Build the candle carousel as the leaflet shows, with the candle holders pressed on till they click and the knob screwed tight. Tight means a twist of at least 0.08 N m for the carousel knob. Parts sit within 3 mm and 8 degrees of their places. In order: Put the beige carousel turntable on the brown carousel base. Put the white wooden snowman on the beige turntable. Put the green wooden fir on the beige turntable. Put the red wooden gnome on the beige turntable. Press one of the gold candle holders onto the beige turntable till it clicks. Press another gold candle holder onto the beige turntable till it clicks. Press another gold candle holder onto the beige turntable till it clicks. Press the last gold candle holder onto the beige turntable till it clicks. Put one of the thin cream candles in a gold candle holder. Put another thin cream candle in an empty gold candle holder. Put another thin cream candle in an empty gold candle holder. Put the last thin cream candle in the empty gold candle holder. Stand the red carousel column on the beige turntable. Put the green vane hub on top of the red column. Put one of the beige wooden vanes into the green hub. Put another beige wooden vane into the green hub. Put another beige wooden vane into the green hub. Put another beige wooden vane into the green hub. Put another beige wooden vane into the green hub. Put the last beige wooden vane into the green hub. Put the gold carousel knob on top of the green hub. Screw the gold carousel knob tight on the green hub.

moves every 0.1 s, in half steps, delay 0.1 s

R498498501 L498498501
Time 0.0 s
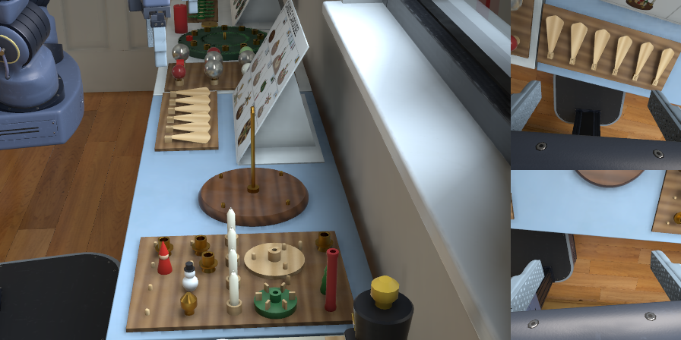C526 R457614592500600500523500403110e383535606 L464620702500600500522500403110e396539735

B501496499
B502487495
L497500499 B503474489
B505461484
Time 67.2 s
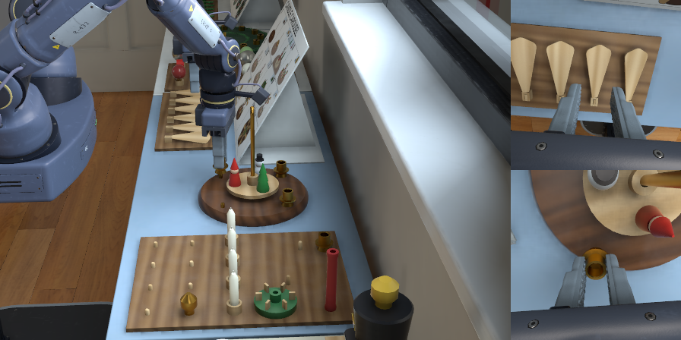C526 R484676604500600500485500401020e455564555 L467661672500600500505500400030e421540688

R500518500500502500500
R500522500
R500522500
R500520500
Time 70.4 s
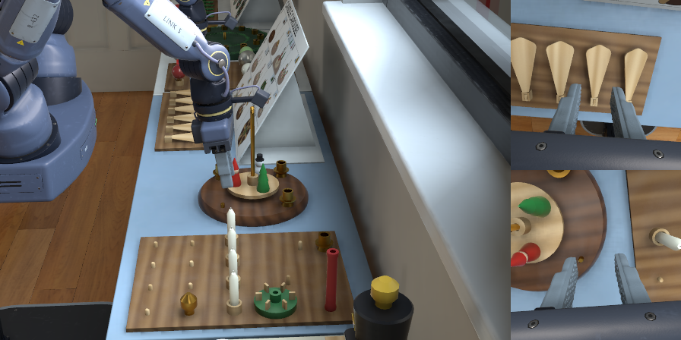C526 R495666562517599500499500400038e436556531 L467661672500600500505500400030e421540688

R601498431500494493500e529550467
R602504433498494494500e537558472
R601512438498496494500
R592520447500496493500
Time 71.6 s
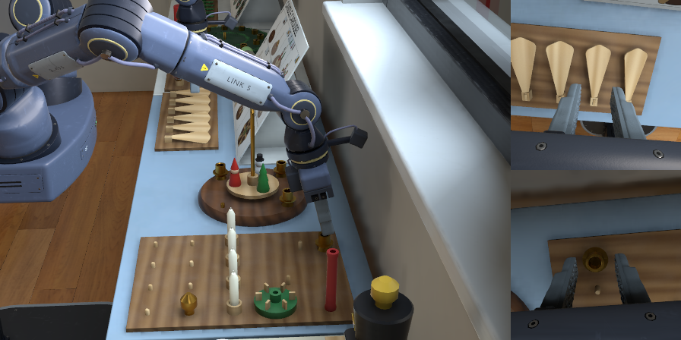C526 R533675539524597501505500400038e451580525 L467660672500600500505500400030e421540688

hold
R497514502
R495530503
R495534503
R497526502
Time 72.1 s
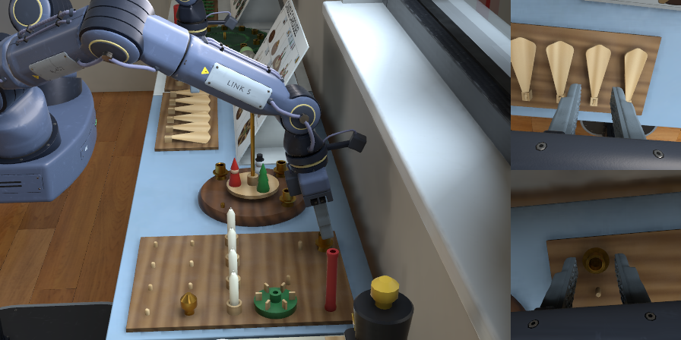C526 R532679540524597501505500400038e452582525 L467660672500600500505500400030e421540688

R498514501
hold
hold
R498498501500500500474
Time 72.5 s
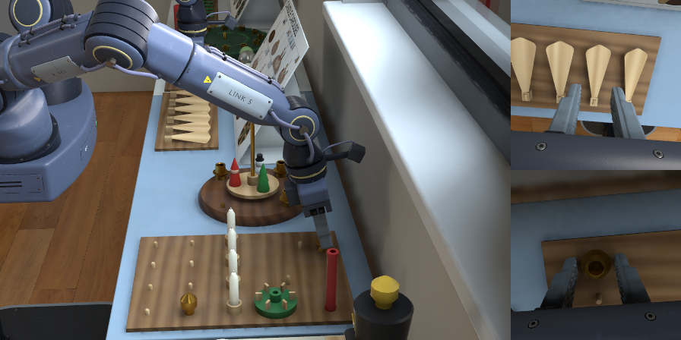C526 R532682540524597501505500400038e453583525 L467660672500600500505500400030e421540688

hold
hold
hold
hold
hold
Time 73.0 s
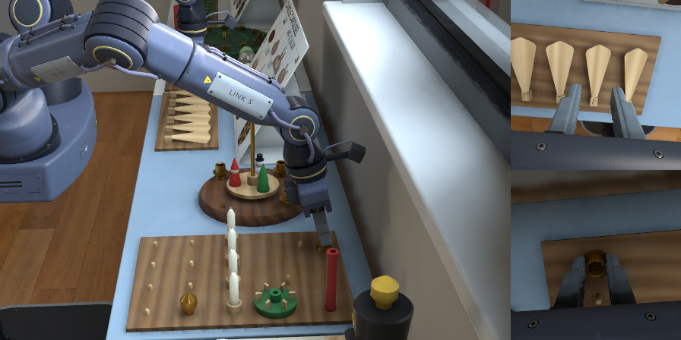C526 R532682540524597501505500400020e453583525 L467660672500600500505500400030e421540688

R498494501
R498482501
R498470501
R498466501
R498472501
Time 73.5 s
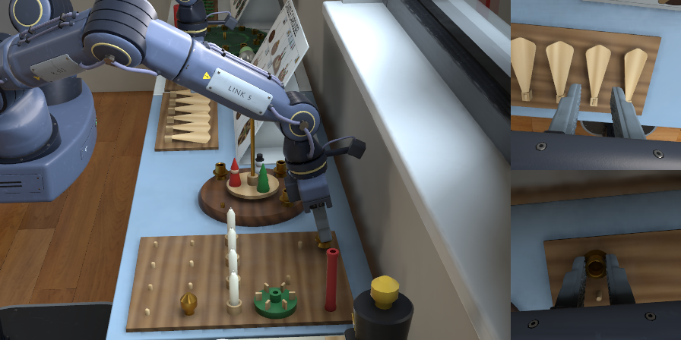C526 R532678540524597501505500400020e452581525 L467660672500600500505500400030e421540688

R498484501
hold
hold
hold
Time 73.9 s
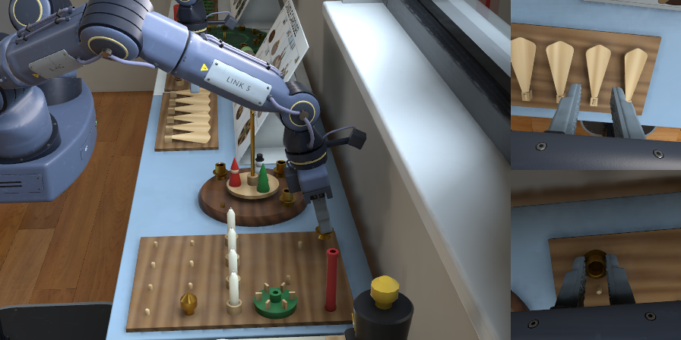C526 R532676540524597501505500400020e451580525 L467660672500600500505500400030e421540688

R485494510
R469490522499498498500e486480497
R449482539499496498500
R432480553500496500500
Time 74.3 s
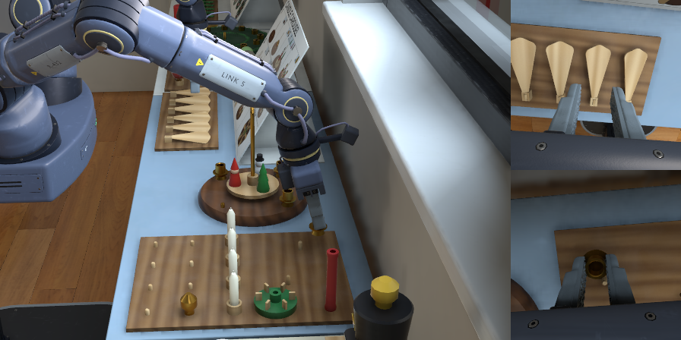C526 R527674544525597501506500400020e448575525 L467661672500600500505500400030e421540688

R417478563500494500500
R410480567501494502500
R403484571501494502500
R404490568500494500500
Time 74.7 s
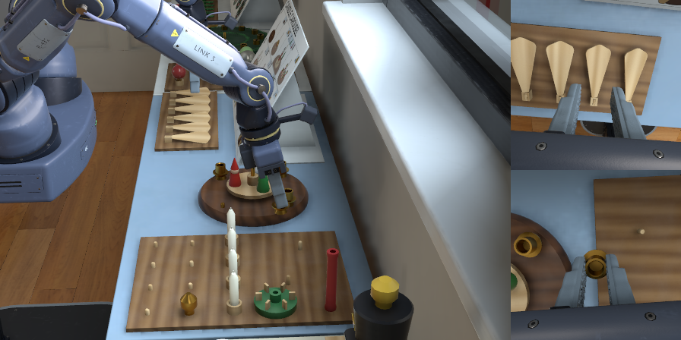C526 R509670558524597502510500401020e441562529 L467660672500600500505500400030e421540688

R406498565500494500500e477460527
R414504559501494502500e484470524
R427514549501494502500e496482524
R444518538e506490525
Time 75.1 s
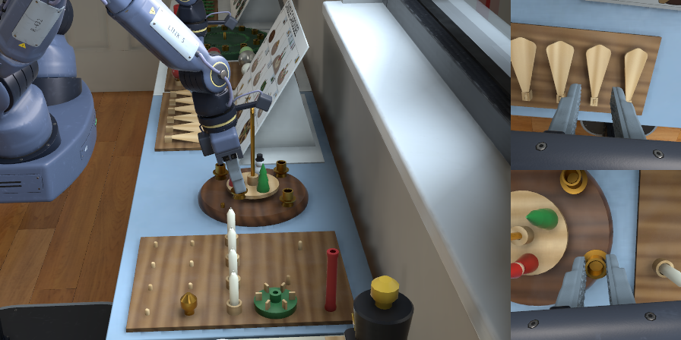C526 R491671570524597504514500401020e437555535 L467660672500600500505500400030e421540688

R465522523500498500500e512500519
R481520512
R493512504
hold
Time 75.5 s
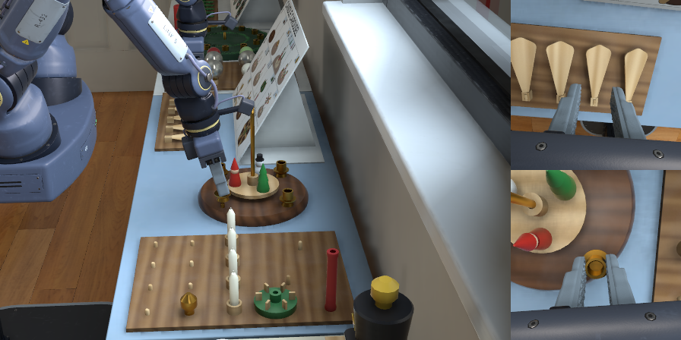C526 R487675573524597504515500401020e439555538 L467661672500600500505500400030e421540688

hold
R498500501
R498504501
R498512501
R498520501
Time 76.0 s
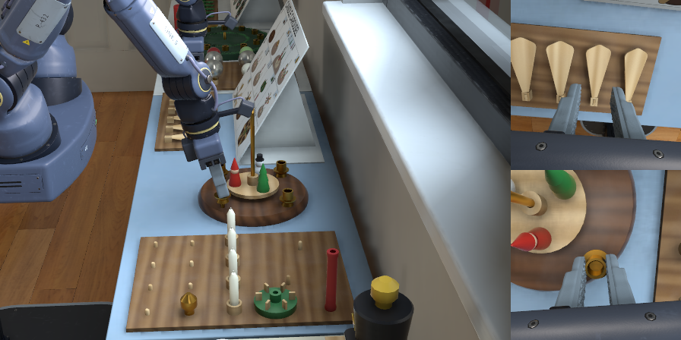C526 R487676573524597504515500401020e440556539 L467660672500600500505500400030e421540688

R498522501
R498522501
hold
R498512501
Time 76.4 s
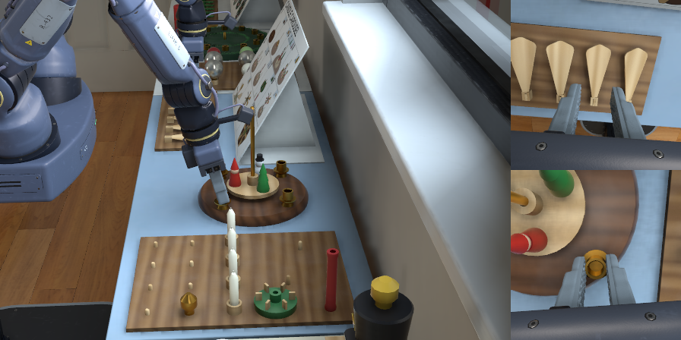C526 R487679573525597504515500401020e443557540 L467661672500600500505500400030e421540688

hold
hold
R498502501
R498496501
R498494501
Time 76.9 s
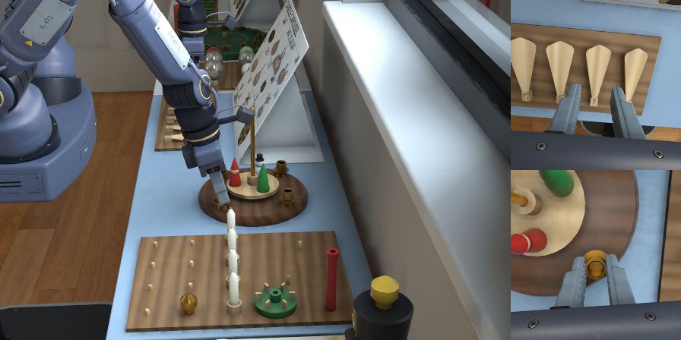C526 R487679573524597504515500401020e442557540 L468661672500600500505500400030e421541688

hold
hold
hold
R498494501500500500518
hold
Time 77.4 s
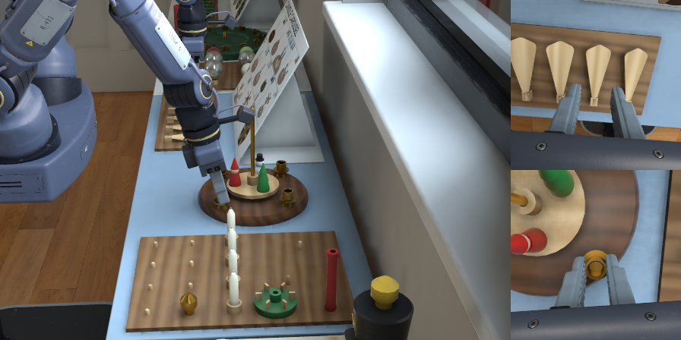C526 R487679573524597504515500401020e442557540 L467660672500600500505500400030e421540688

hold
hold
hold
R497500499
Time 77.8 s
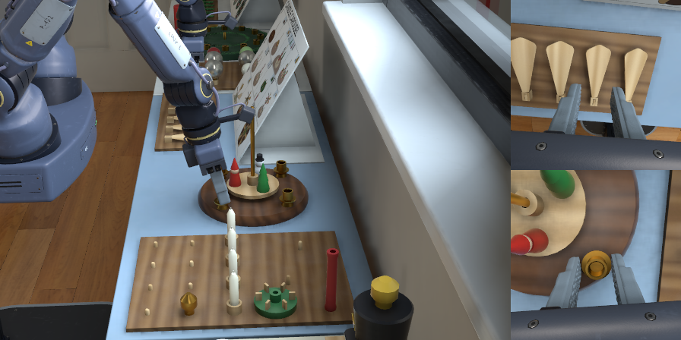C526 R487679573524597504515500401037e442556539 L467660672500600500505500400030e421540688

R499498498
R500482493
R501460483499500503496
R504434457498504508500
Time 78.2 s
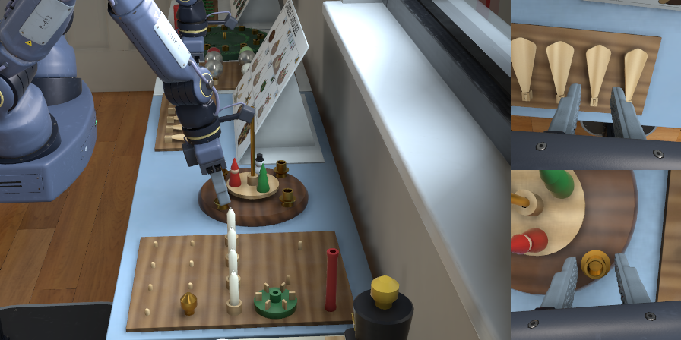C526 R487676572524597504515500401038e439555537 L467661672500600500505500400030e421540688

R508420434499506513500
R512426411497508518506
R514450403498508523500
R514486410497510525500
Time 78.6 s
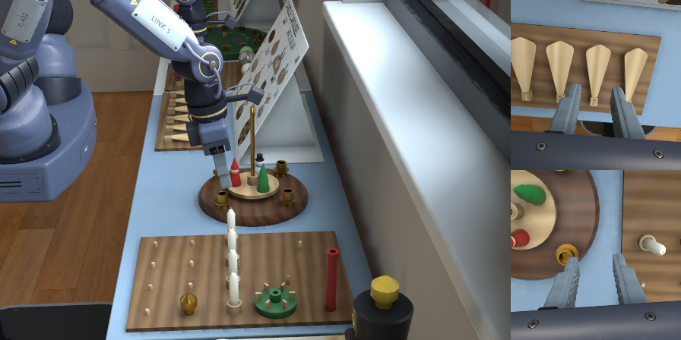C526 R489662557514599501511500401034e428552529 L467660672500600500505500400030e421540688

R510518427498510523500e525538472
R505532456498506515500
R500528478
R500514496
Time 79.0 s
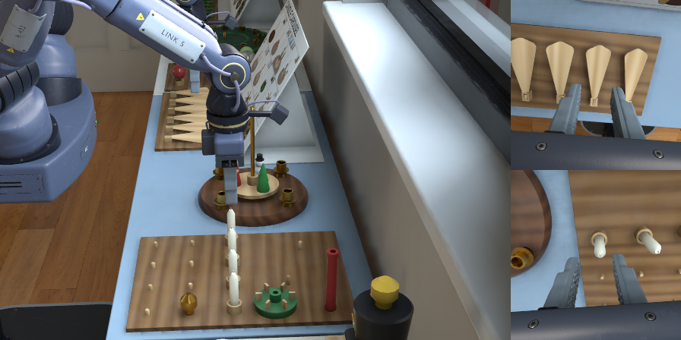C526 R491665544500600500505500400034e433558525 L468661672500600500505500400030e421541688

hold
R498500501
hold
R497500502
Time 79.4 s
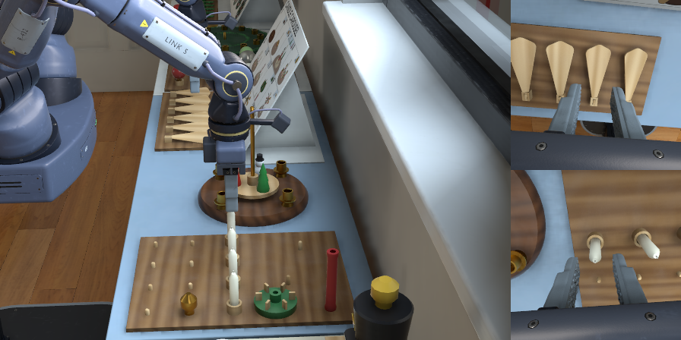C526 R491666544500600500505500400034e433559525 L467660672500600500505500400030e421541688

R497510502
R497524502
R497534502
R498536501
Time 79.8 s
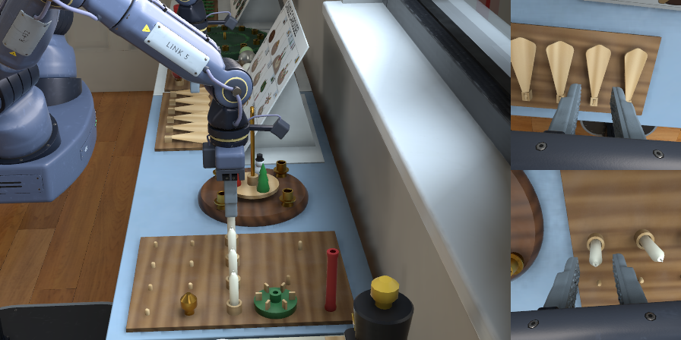C526 R491671544500600500505500400034e435561525 L467660672500600500505500400030e421541688

R498530501
R497520499
R498508501
hold
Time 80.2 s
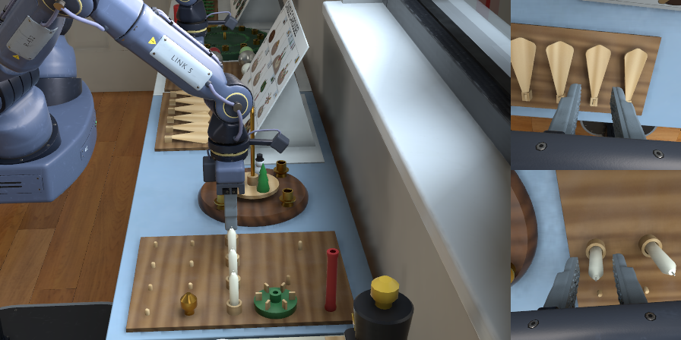C526 R491676544500600500505500400034e438563524 L467660672500600500505500400030e421541688

R498498501
R497498499500500500476
hold
hold
hold
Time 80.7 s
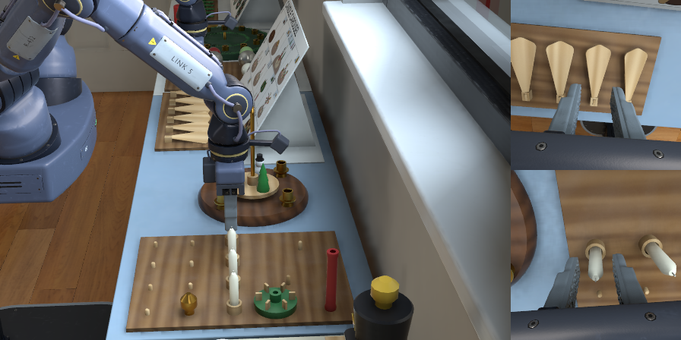C526 R491676544500600500505500400020e437563524 L467660672500600500505500400030e421541688

hold
hold
R498496501
R498480501
R498464501
